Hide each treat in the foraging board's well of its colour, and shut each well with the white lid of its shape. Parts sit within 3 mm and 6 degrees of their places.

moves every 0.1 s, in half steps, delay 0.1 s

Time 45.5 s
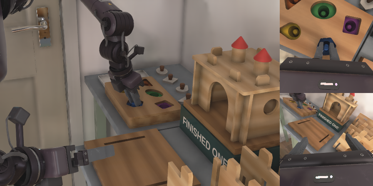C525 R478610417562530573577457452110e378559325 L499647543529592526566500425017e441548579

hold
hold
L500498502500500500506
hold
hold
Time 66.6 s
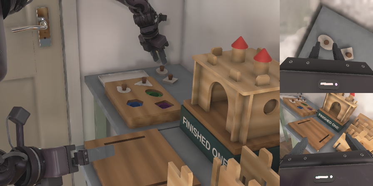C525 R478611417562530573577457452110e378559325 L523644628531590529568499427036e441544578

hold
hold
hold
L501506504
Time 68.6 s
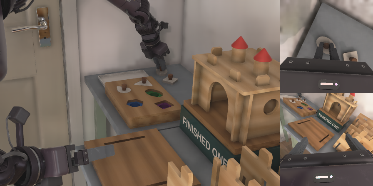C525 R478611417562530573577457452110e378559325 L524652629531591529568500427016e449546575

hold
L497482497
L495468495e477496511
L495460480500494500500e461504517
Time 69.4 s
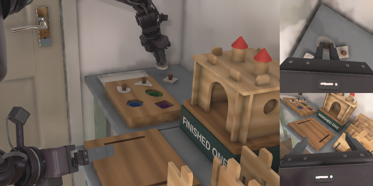C525 R478611417562530573577457452110e378559325 L523642622529590531573500432016e437551580

L481478409500476500500e479536501
L481486401500474500500
L484490397500472500500
L483494401500472500500e555398493
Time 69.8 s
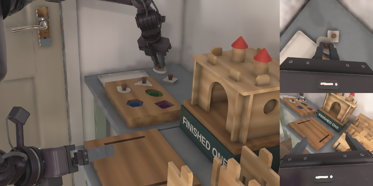C525 R478611417562530573577457452110e378559325 L521639601523590536584500446016e431562581

L480498405500472500500e574376477
L475502399498474501500e581400462
L480502398498474501500e579434456
L484500407498472500500e574452452
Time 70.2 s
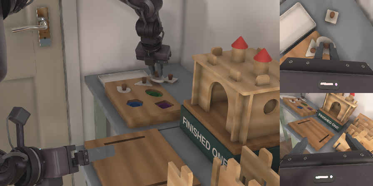C525 R478611417562530573577457452110e378559325 L516639577514590541594500467016e448538575

L484502422498474500500e565468454
L489502437498478500500e554476458
L492504457498484500500e542480463
L494506474500492500500e529486472
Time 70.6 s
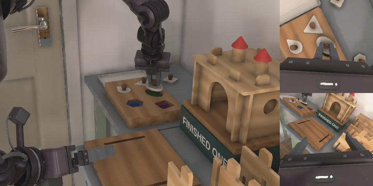C525 R478611417562530573577457452110e378559325 L514640563508590542599500483016e459532566

L495506486e518494484
L497504495
L498504500
hold
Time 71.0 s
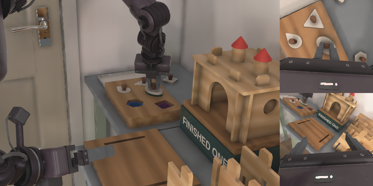C525 R478610417562530573577457452110e378559325 L514641561507590542599500484016e461531564

hold
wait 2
L498498501
L499498504
hold
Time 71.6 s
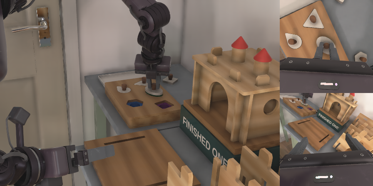C525 R478611417562530573577457452110e378559325 L514641562507590542599500484016e461532564

hold
L498498500500498500500
L498502500
L499504498500498500500
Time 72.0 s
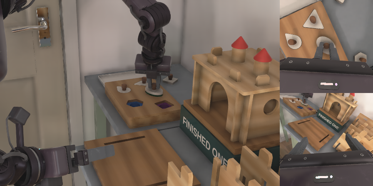C525 R478610417562530573577457452110e378559325 L514641562507590542599500485016e462532564

L499506498
L498508500
L498510500
L498512500
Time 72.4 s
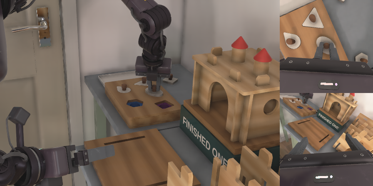C525 R478611417562530573577457452110e378559325 L514643562506590542599500485016e463532563

hold
hold
hold
L498500500500500500513
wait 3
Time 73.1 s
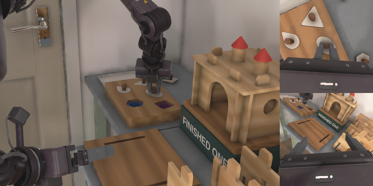C525 R478610417562530573577457452110e378559325 L514645562506590542599500485016e464533563

hold
hold
hold
hold
L498480501
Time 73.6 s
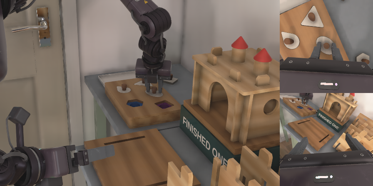C525 R478610417562530573577457452110e378559325 L514645562506590542599500485029e464533563

L499460504500502500506
L501438513500506500500
L506422526500514500500
L517424556500522500500
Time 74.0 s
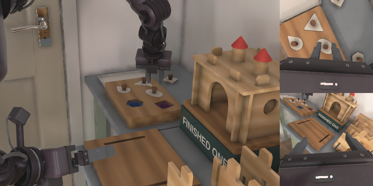C525 R478611417562530573577457452110e378559325 L515635564508590542598500482034e459530565

L525442582500528500500
L530468598500532500500
L532488603500532500500
L534508603500532500500
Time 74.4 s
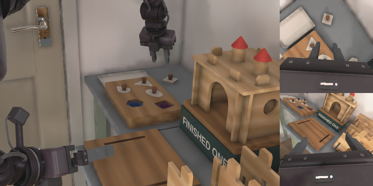C525 R478610417562530573577457452110e378559325 L521625582517591538592500461035e446532574

L531522598502534500500
L525542582502534500500
L519558564500532498500
L512562542500532498500
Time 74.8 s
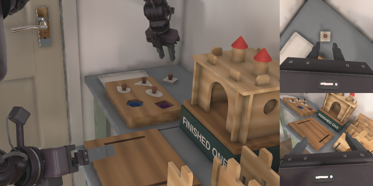C525 R478610417562530573577457452110e378559325 L528634603526591532578500437035e443539577

L505556520500530498500
L501540504500524498500
L498526500500516500500
hold
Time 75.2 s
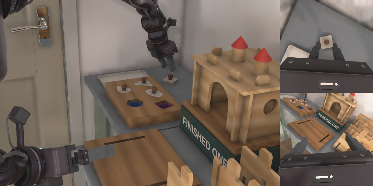C525 R478610417562530573577457452110e378559325 L530643606531591527566500425035e443542578

hold
L499498498
hold
hold
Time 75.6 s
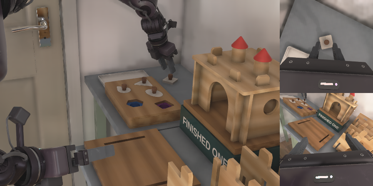C525 R478611417562530573577457452110e378559325 L530645606531591527565500424035e444542577

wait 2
L495496497
hold
L497496497
hold
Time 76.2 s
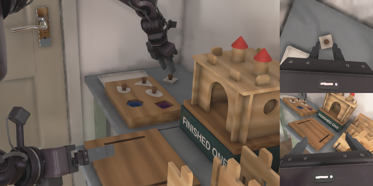C525 R478610417562530573577457452110e378559325 L530644606531591527565500424035e444542577

hold
hold
L501504504502500499500
L504514507
L506524508
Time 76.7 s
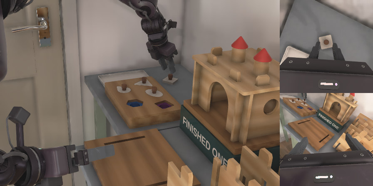C525 R478610417562530573577457452110e378559325 L530645607532591528565500424035e446542576

L505528505500500500495
L502524500
L499516498
hold
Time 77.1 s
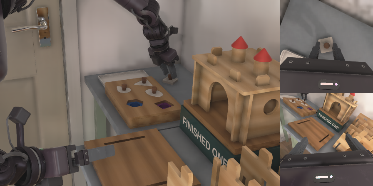C525 R478611417562530573577457452110e378559325 L531651608531591528565501424035e451542574

L496498499500500498495
hold
L498498500500502500495
hold
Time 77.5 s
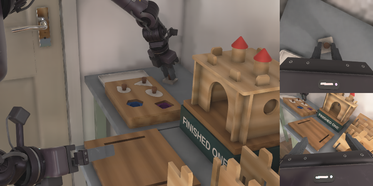C525 R478610417562530573577457452110e378559325 L531652608532591528565500424021e451543574

L498496500500500500495
L496496499
L496496499500500500495
hold
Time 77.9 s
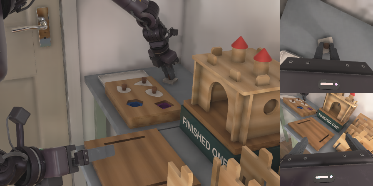C525 R478611417562530573577457452110e378559325 L532652608532591527565500424017e451543574

L499494498
L497482497
L495464495e474498512
L493446478500504500500e446516526
